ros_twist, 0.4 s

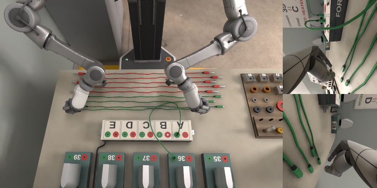R 605 -375 49, 0 -82 -57, 100 0 0, 8, tips 16 33 134, 17 68 136, 7 47 80, -11 43 71. L 607 272 60, -1 81 -59, -100 -1 -1, 8, tips 16 -33 134, 17 -68 135, 7 -47 81, -11 -44 71. Base. Camera 888 8 844, -40 -4 -92, -1 100 -4

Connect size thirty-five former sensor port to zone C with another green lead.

right_twist: {linear: {x: 0.000, y: 0.000, z: 0.000}, angular: {x: 0.00, y: 0.00, z: 0.00}}
right_gripper: {position: 0.008}
right_thumb: {thumb_x: 0.000, thumb_y: 0.000, thumb_z: 0.000}
right_index: {index_x: 0.000, index_y: 0.000, index_z: 0.000}
right_middle: {middle_x: 0.000, middle_y: 0.000, middle_z: 0.000}
right_ring: {ring_x: 0.000, ring_y: 0.000, ring_z: 0.000}
left_twist: {linear: {x: -0.007, y: 0.004, z: -0.025}, angular: {x: 0.06, y: 0.00, z: -0.02}}
left_gripper: {position: 0.008}
left_thumb: {thumb_x: 0.000, thumb_y: 0.000, thumb_z: 0.000}
left_index: {index_x: 0.000, index_y: 0.000, index_z: 0.000}
left_middle: {middle_x: 0.000, middle_y: 0.000, middle_z: 0.000}
left_ring: {ring_x: 0.000, ring_y: 0.000, ring_z: 0.000}
cmd_vel: {linear: {x: 0.000, y: 0.000}, angular: {z: 0.000}}
